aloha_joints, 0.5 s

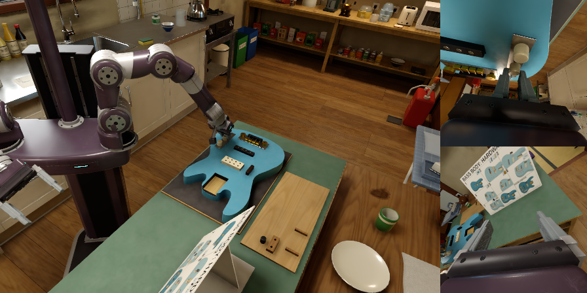R joints -18 -12 42 125 -52 -43 -133, 378 43 1090, 48 72 -49, 64 -68 -37, 94. L joints 100 1 72 73 -75 23 109, -101 610 941, -45 36 -82, -62 -78 0, 21. Torso joints 733. Base. Camera 921 383 1684, -77 16 -61, 15 99 6
[1.749, 0.021, 1.250, 1.275, -1.307, 0.399, 1.909, 0.23, -0.319, -0.201, 0.730, 2.189, -0.903, -0.753, -2.321, 1.00, 0.733, 0.000, 0.000, 0.000]

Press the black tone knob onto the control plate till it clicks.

[1.747, 0.004, 1.214, 1.314, -1.275, 0.404, 1.875, 0.33, -0.317, -0.201, 0.730, 2.189, -0.904, -0.754, -2.321, 1.00, 0.734, 0.000, 0.000, 0.001]
